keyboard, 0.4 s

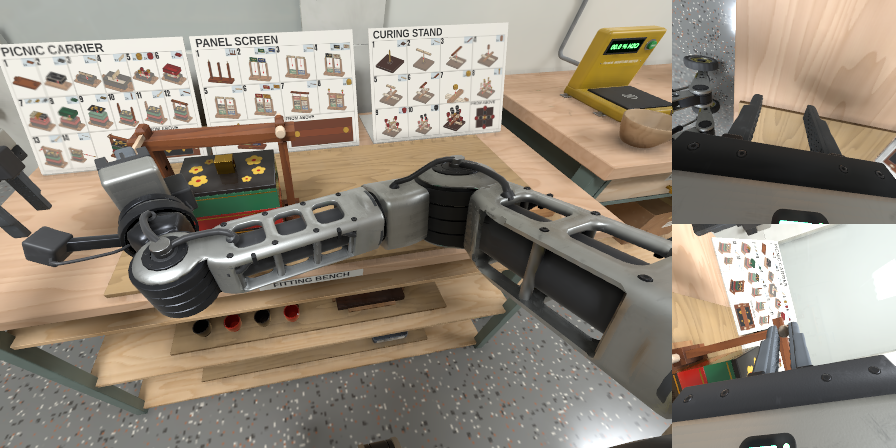R -266 209 310, -60 -3 80, 5 -100 0, 13. L -488 313 319, 0 100 0, -17 0 98, 52. Base. Head -10 46. Camera 446, 0 72 69, 100 0 0

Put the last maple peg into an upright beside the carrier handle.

R> w4 e1 x13
